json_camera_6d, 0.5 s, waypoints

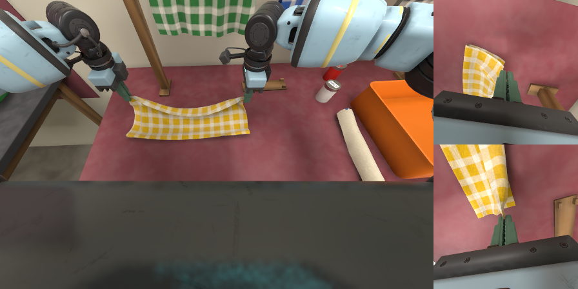R 105 -160 499, 0 45 89, -2 -89 45, 2. L -312 -167 504, 1 45 89, -1 -89 45, 2. Base. Head 0 63. Camera 1276, 0 -45 -89
{"right": {"position": [0.105, -0.160, 0.499], "rotation": [-1.000, 0.014, -0.007, -0.015, -0.892, 0.453], "gripper": 0.002}, "left": {"position": [-0.312, -0.167, 0.504], "rotation": [-1.000, 0.008, 0.001, -0.007, -0.892, 0.452], "gripper": 0.002}, "base": [0.000, 0.000, 0.000], "head": [0.001, 1.101]}

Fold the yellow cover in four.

{"right": {"position": [0.106, -0.162, 0.484], "rotation": [-1.000, 0.014, -0.007, -0.016, -0.891, 0.454], "gripper": 0.000}, "left": {"position": [-0.314, -0.167, 0.488], "rotation": [-1.000, 0.009, 0.001, -0.007, -0.891, 0.453], "gripper": 0.000}, "base": [0.000, 0.000, 0.000], "head": [0.001, 1.100]}
